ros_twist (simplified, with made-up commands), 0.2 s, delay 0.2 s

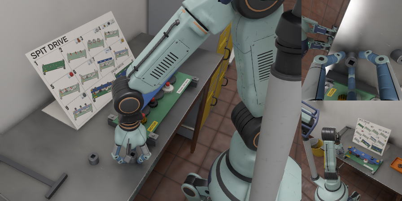R 267 199 879, -1 -1 -100, 100 -1 -1, 39, tips 0 -27 147, 24 14 146, -24 14 146. Base. Camera 9 547 1499, 36 -65 -67, -87 -50 1

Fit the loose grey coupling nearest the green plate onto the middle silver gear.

twist: {linear: {x: 0.000, y: 0.000, z: 0.000}, angular: {x: 0.00, y: 0.00, z: 0.00}}
gripper: {position: 0.027}
thumb: {thumb_x: 0.000, thumb_y: -0.007, thumb_z: 0.001}
index: {index_x: -0.014, index_y: -0.010, index_z: 0.000}
middle: {middle_x: 0.018, middle_y: -0.009, middle_z: 0.000}
cmd_vel: {linear: {x: 0.000, y: 0.000}, angular: {z: 0.00}}
